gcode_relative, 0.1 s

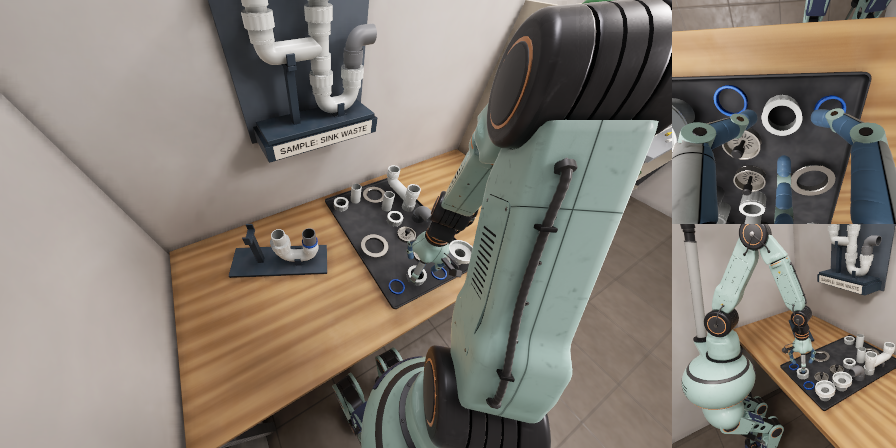R 233 -217 69, 0 1 -100, 55 83 1, 70, tips 0 -43 147, 37 21 146, -37 22 147. Base. Camera 42 174 708, 56 -30 -78, -47 -88 0

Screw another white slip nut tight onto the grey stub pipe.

G91 G1 X0.0 Y0.0 Z0.0 A0.0 B0.0 C0.0 S70.3
